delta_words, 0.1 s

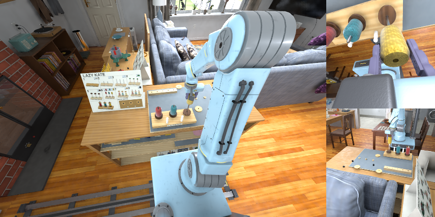R 154 492 477, 1 100 -1, 99 -1 14, 43. Base. Head -10 52. Camera 716, 0 79 62, 100 0 0

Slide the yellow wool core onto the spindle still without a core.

R down 12 close 9
